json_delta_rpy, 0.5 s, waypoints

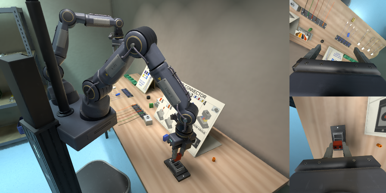R 118 -608 93, -2 13 -99, 88 -47 -8, 29. L 510 62 370, 0 0 -100, 0 100 0, 110. Base. Camera -399 -830 669, 71 54 -46, 59 -81 -4

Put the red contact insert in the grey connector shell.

{"right": {"position": {"x": -0.6, "y": -0.8, "z": -15.0}, "rotation": {"roll": 0.1, "pitch": 0.2, "yaw": 0.5}, "grip": 0.00}, "left": {"position": {"x": 0.4, "y": 0.1, "z": -0.1}, "rotation": {"roll": 0.0, "pitch": -0.1, "yaw": 0.0}}, "base": {"forward": -0.3, "left": 0.0, "turn_left": 0.0}}
